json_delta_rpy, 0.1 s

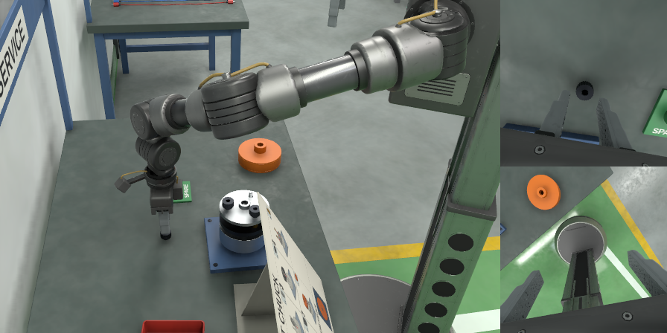R 301 -101 410, 0 0 -100, 0 -100 0, 110. L 568 391 53, -1 0 -100, 39 -92 0, 36. Base. Camera 130 1256 957, 21 -76 -61, -96 -29 3

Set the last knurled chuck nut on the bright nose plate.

{}
